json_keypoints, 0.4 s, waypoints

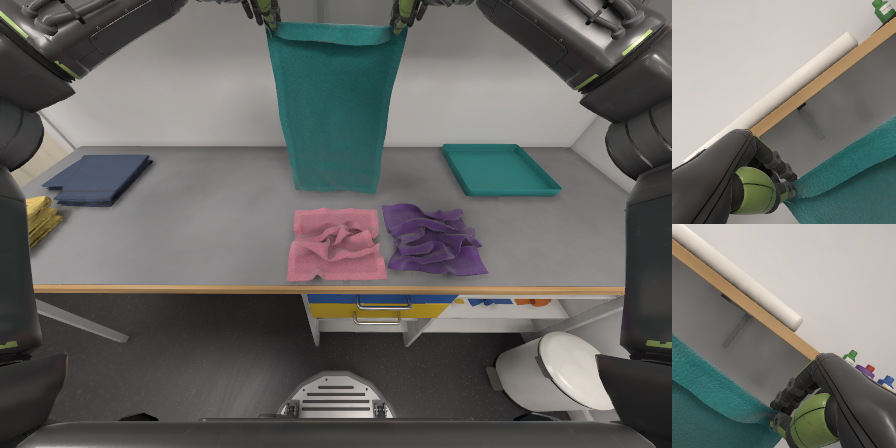R 711 -125 1271, 64 6 -76, 76 6 65, 1, tips 15 35 124, 22 51 126, 5 51 127, -13 47 122, -27 49 110. L 712 128 1274, 64 -6 -76, -76 6 -65, 0, tips 15 -43 125, 22 -56 127, 1 -52 127, -13 -47 121, -28 -49 109. Base. Head 0 49. Camera 103 0 1344, 66 0 -75, 0 -100 0
{"right": {"points": [633.9, -133.0, 1362.9, 703.3, -125.9, 1264.7, 719.2, -124.7, 1278.2], "thumb": [15.4, 35.3, 124.1], "index": [21.7, 51.1, 125.9], "middle": [5.1, 51.3, 126.9], "ring": [-12.9, 47.2, 121.5], "little": [-27.1, 49.2, 109.6]}, "left": {"points": [634.3, 135.8, 1365.8, 704.0, 128.6, 1267.8, 719.2, 127.4, 1280.8], "thumb": [15.2, -43.4, 124.8], "index": [22.3, -56.1, 127.2], "middle": [0.9, -51.9, 126.6], "ring": [-12.6, -47.0, 121.5], "little": [-27.6, -48.7, 109.4]}, "base": [0.0, 0.0, 0.000], "head": [-0.001, 0.849]}

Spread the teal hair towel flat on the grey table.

{"right": {"points": [632.7, -133.8, 1369.7, 702.3, -126.9, 1271.7, 717.5, -125.7, 1284.6], "thumb": [21.0, 78.1, 98.5], "index": [17.5, 22.9, 110.8], "middle": [5.0, 35.8, 117.9], "ring": [-12.9, 47.1, 121.5], "little": [-27.0, 49.2, 109.6]}, "left": {"points": [633.0, 136.6, 1372.5, 702.7, 129.7, 1274.5, 717.9, 128.5, 1287.5], "thumb": [21.4, -87.9, 95.9], "index": [18.6, -25.8, 112.3], "middle": [5.5, -36.9, 118.4], "little": [-27.5, -48.7, 109.4]}, "base": [0.1, -0.6, 0.000], "head": [0.001, 0.849]}
